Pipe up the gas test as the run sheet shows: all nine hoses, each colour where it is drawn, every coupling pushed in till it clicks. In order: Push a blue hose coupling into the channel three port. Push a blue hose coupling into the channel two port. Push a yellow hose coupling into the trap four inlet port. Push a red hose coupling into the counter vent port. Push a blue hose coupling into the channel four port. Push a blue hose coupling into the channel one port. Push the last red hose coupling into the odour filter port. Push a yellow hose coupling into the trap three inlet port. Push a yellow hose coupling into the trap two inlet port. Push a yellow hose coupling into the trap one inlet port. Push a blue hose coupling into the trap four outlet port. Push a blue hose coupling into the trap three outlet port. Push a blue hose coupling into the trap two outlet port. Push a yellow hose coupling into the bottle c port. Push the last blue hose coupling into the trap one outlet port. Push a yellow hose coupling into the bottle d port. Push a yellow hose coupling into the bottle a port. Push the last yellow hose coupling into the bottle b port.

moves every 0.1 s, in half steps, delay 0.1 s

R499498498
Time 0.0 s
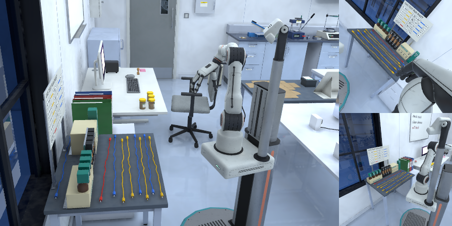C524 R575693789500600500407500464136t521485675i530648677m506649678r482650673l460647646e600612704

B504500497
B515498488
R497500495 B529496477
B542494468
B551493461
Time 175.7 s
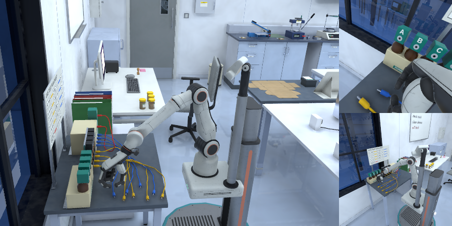C524 R439772613506597476403501476005t524548655i525586657m509562605r486557594l470555584e548660680

R507530481
R506526494
R503520501
R501510502
hold
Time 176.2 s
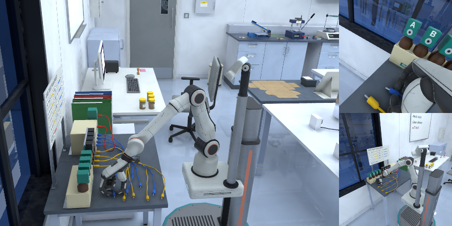C524 R440779609506597476403500475005t524548655i525586657m509562605r486557594l470555584e544661677

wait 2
Rt500499500
Rt500504500i500495500
hold
Rt500504500i501495500
Rt500499500i500499500
Rt501507496i502492495m500500498r500500498l501500499
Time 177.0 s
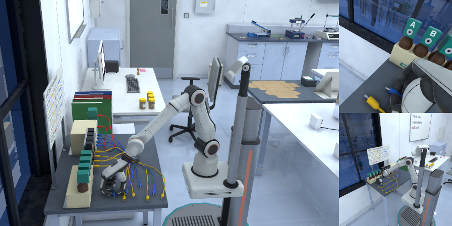C524 R440779609506597476403500475000t524551655i526582657m509562605r486557594l470555584e544661677

Rt502516492i503484491m500499495r500500496l501501496
Rt503522488i504480487r500500496
Rt503520490i504482490m500500495r500500496l501501496
R502488503m500500495r500500496l501501497
R501470504500502500500t502515493i503485493m500500496r500500496l501501497
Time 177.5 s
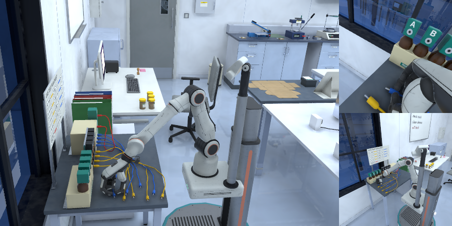C524 R440779609506597476403500475000t525553653i526580655m509562599r486557588l470557579e544662677

R497458521500508500500t501511495i502489495m500500496r499501496l500501497
R493456545500520500500t502510495i502491495m500500496r499501496l500500497
R492462565500530500500m500500496r500501496l500501497
R491468575502534499500t502512494i502488494m500501496r500501496l500501497
R491472578502534499500t502515492i503486492
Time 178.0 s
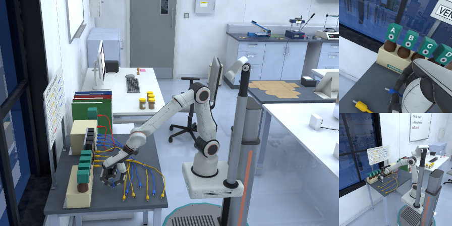C524 R438770619502597474400500492000t525553654i526580656m509562592r486558582l470558574e551659681

R491474578502536499500t502517491i503484491m500502498r499502498l500501499
R490474576502536499500t503519490i504482489
R490474576503536501500t503521489i504480488r499502499
R491474575503536501500
R492474572504536499500
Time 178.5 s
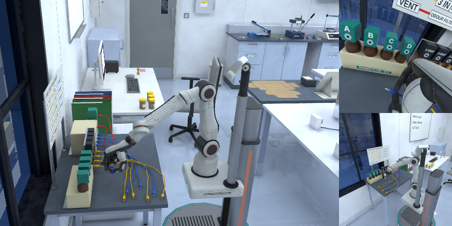C524 R435763640494597475403501525000t524553654i526580656m509564589r485560579l469559572e559657686

R489476571503536498500
R489476571502536499500
R491476570502536499500
R491476568503536501500
R491478568504536499500
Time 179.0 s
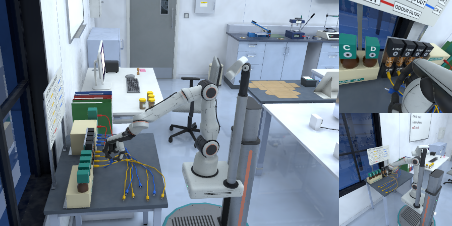C524 R432756659487597478417501556000t525554654i528580656m509564589r485560579l469560572e563657688

R492478565503536498500
R491478563502536499500
R492478565502536499500
R491480563502536499500
R490478561502536499500
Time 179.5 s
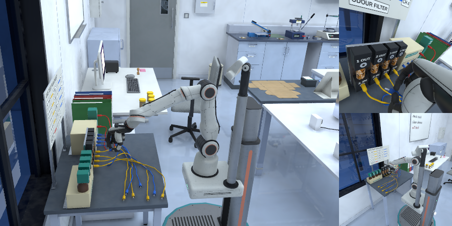C524 R429750677481597484441502580000t525554654i528580656m509564589r485560579l469560572e561657688

R492480560503536498500
R493480559503536498500
R492480560502536499500t504521488
R490478561502536499500
R480482554502532499500
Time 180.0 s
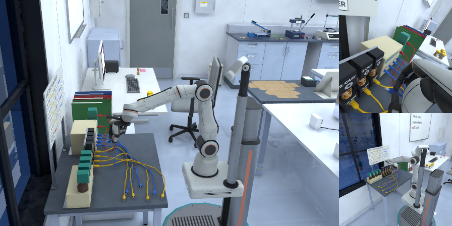C524 R427744694477597491471502596000t525554654i528579656m509564589r485560579l469560572e556658688

R461486539502526499500
R451492524502518499500
R453496509
R468498499501502502500
hold
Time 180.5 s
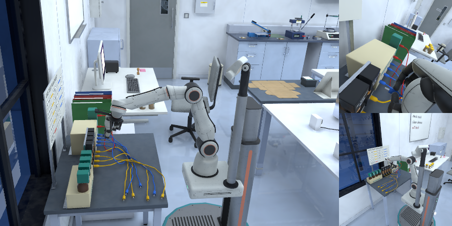C524 R417742702477597496488501599000t525554654i528579656m509564589r485560579l469560572e542661686

R500498500501500502500
Rt503519489i502482489r500501499
Rt503515492i501486492m500501499r500502498l500501499
Rt503511494i501490494m500501497l500501498
Rt502509496i501492496m500501499l500500499
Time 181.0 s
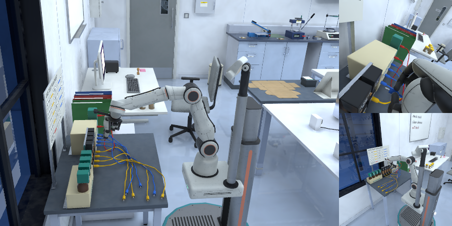C524 R415742702477597497488501599000t525553654i526580656m509565588r486562578l468560572e540662686

hold
R500498500m500499501r500500501l501499501
R489496498499498503500
R478496495
R478496495501498502500
